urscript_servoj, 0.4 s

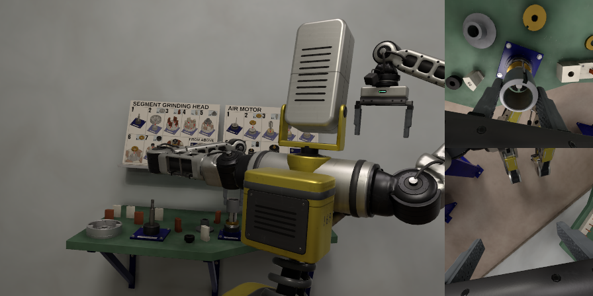R joints 139 33 -78 100 -37 115 -96, 255 -115 424, 0 0 -100, 0 100 0, 110. L joints 119 94 -108 127 -85 100 71, 300 380 133, 0 0 -100, 61 -79 0, 49. Torso joints 392. Base. Camera -714 -283 418, 81 58 -7, 58 -81 5
servoj([2.4342, 0.5713, -1.3626, 1.7378, -0.6538, 2.0074, -1.6741]) # right
rq_move(0) # right
servoj([2.0721, 1.6339, -1.8773, 2.2113, -1.4816, 1.7432, 1.2444]) # left
rq_move(140) # left
set_torso([0.392])
set_base([0.000, 0.000, 0.0000])

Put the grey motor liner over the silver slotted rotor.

servoj([2.4342, 0.5722, -1.3624, 1.7388, -0.6536, 2.0072, -1.6739]) # right
servoj([1.9992, 1.6492, -1.9228, 2.2250, -1.5546, 1.6483, 1.2363]) # left
rq_move(164) # left
set_base([0.000, 0.000, -0.0001])
